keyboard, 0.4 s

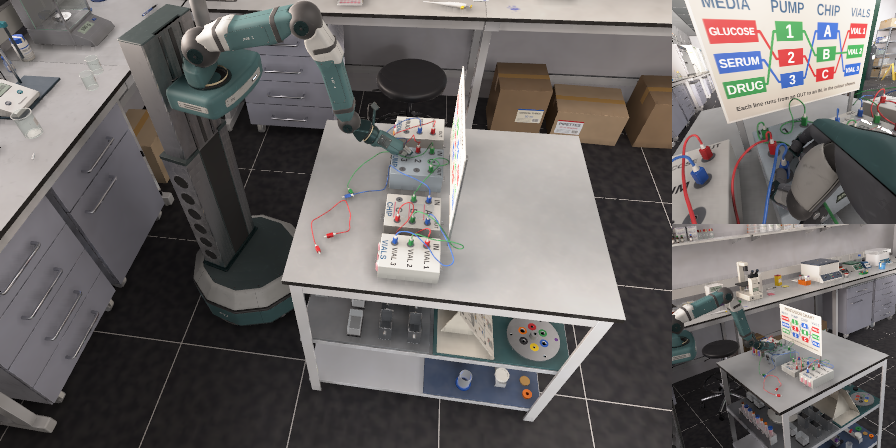R 195 1094 1264, 58 69 43, 61 -1 -80, 1, tips 19 34 106, 18 57 108, 7 44 63. Base. Camera 1173, -4 76 65, 100 5 0

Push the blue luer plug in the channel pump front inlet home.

> r8 w1 x1
